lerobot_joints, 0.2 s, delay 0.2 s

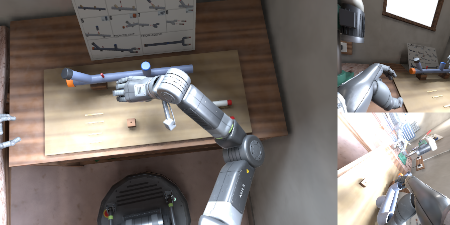R joints 57 38 -38 103 77 -82 -42, 501 -136 170, 29 -2 -96, 10 100 1, 96, tips 15 -21 118, 22 114 119, 4 118 119, -12 110 120, -28 107 100. L joints 4 65 -11 99 133 -29 -24, 480 308 110, 21 -79 -57, -94 -1 -33, 57, tips 15 -11 124, 24 -83 126, 7 -83 125, -10 -40 66, -21 -39 59. Torso joints 278. Base. Camera 247 -180 1019, 20 -5 -98, -19 -98 1
{"right_j1.pos": 56.9, "right_j2.pos": 37.6, "right_j3.pos": -37.7, "right_j4.pos": 103.3, "right_j5.pos": 76.9, "right_j6.pos": -82.0, "right_j7.pos": -42.2, "right_grip.pos": 100, "right_thumb_x.pos": 15.3, "right_thumb_y.pos": -20.9, "right_thumb_z.pos": 118.0, "right_index_x.pos": 21.9, "right_index_y.pos": 114.3, "right_index_z.pos": 119.1, "right_middle_x.pos": 3.6, "right_middle_y.pos": 117.6, "right_middle_z.pos": 119.5, "right_ring_x.pos": -12.4, "right_ring_y.pos": 110.1, "right_ring_z.pos": 119.9, "right_little_x.pos": -28.0, "right_little_y.pos": 107.1, "right_little_z.pos": 100.1, "left_j1.pos": 3.9, "left_j2.pos": 65.1, "left_j3.pos": -11.4, "left_j4.pos": 98.7, "left_j5.pos": 132.9, "left_j6.pos": -28.7, "left_j7.pos": -23.6, "left_grip.pos": 60, "left_thumb_x.pos": 14.9, "left_thumb_y.pos": -10.6, "left_thumb_z.pos": 124.4, "left_index_x.pos": 24.3, "left_index_y.pos": -82.8, "left_index_z.pos": 125.9, "left_middle_x.pos": 6.6, "left_middle_y.pos": -83.1, "left_middle_z.pos": 125.1, "left_ring_x.pos": -9.8, "left_ring_y.pos": -39.8, "left_ring_z.pos": 66.0, "left_little_x.pos": -21.1, "left_little_y.pos": -39.5, "left_little_z.pos": 59.2, "t1.pos": 277.6, "forward.pos": 0.0, "left.pos": 0.0, "turn_left.pos": 0.0}

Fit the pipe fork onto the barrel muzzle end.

{"right_j1.pos": 62.0, "right_j2.pos": 36.7, "right_j3.pos": -36.8, "right_j4.pos": 102.6, "right_j5.pos": 79.4, "right_j6.pos": -86.1, "right_j7.pos": -39.8, "right_grip.pos": 100, "right_thumb_x.pos": 14.4, "right_thumb_y.pos": -5.9, "right_thumb_z.pos": 122.5, "right_index_x.pos": 19.8, "right_index_y.pos": 104.2, "right_index_z.pos": 122.9, "right_middle_x.pos": 4.4, "right_middle_y.pos": 106.8, "right_middle_z.pos": 122.5, "right_ring_x.pos": -12.4, "right_ring_y.pos": 108.5, "right_ring_z.pos": 120.6, "right_little_x.pos": -28.0, "right_little_y.pos": 106.3, "right_little_z.pos": 100.6, "left_j1.pos": 3.9, "left_j2.pos": 65.1, "left_j3.pos": -11.4, "left_j4.pos": 98.7, "left_j5.pos": 132.9, "left_j6.pos": -28.7, "left_j7.pos": -23.6, "left_grip.pos": 60, "left_thumb_x.pos": 14.5, "left_thumb_y.pos": -10.7, "left_thumb_z.pos": 124.4, "left_index_x.pos": 24.3, "left_index_y.pos": -83.0, "left_index_z.pos": 125.9, "left_middle_x.pos": 6.7, "left_middle_y.pos": -83.2, "left_middle_z.pos": 125.1, "left_ring_x.pos": -9.9, "left_ring_y.pos": -39.7, "left_ring_z.pos": 65.9, "left_little_x.pos": -20.8, "left_little_y.pos": -39.5, "left_little_z.pos": 59.3, "t1.pos": 277.6, "forward.pos": 0.0, "left.pos": 0.0, "turn_left.pos": 0.0}
